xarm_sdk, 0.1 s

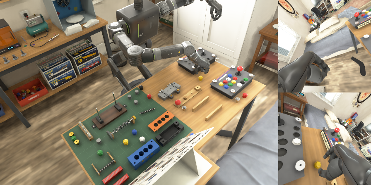R 608 30 864, 0 0 -100, 70 71 0, 22, tips 15 21 124, 15 73 125, 7 44 74, -10 40 66, -21 39 59. L 369 463 993, 0 -1 -100, -95 -31 0, 0, tips 12 -44 121, 24 -47 125, 7 -54 126, -10 -42 61, -22 -40 55. Base. Camera 1192 -866 1735, -59 40 -70, 63 77 -10
right.set_servo_cartesian([608.4, 30.1, 864.2, -179.8, 0.2, 135.2])
right.set_gripper_position(198)
right.move_thumb(14.7, 21.0, 124.5)
right.move_index(15.0, 72.9, 125.2)
right.move_middle(6.6, 43.9, 74.1)
right.move_ring(-10.1, 40.1, 65.8)
right.move_little(-21.5, 39.1, 59.2)
left.set_servo_cartesian([369.0, 462.5, 992.7, -179.9, -0.4, -72.2])
left.set_gripper_position(0)
left.move_thumb(12.3, -44.3, 121.0)
left.move_index(23.7, -47.4, 124.7)
left.move_middle(6.5, -53.6, 126.2)
left.move_ring(-10.1, -41.7, 60.8)
left.move_little(-21.7, -40.2, 55.0)
base.move(0.0, 0.0, 0.0)

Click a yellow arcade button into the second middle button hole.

right.set_servo_cartesian([607.3, 30.4, 842.9, -180.2, -0.1, 134.7])
right.set_gripper_position(197)
right.move_thumb(14.8, 21.0, 124.5)
right.move_index(14.8, 73.3, 125.3)
right.move_middle(6.6, 43.9, 74.2)
right.move_ring(-10.1, 40.0, 65.4)
right.move_little(-20.9, 39.5, 58.5)
left.set_servo_cartesian([369.1, 462.6, 992.5, -179.9, -0.4, -72.2])
left.set_gripper_position(4)
left.move_thumb(12.4, -42.9, 121.1)
left.move_index(23.5, -46.9, 125.0)
left.move_middle(6.1, -50.7, 124.4)
left.move_little(-21.0, -40.2, 54.2)
base.move(0.0, 0.1, 0.0)
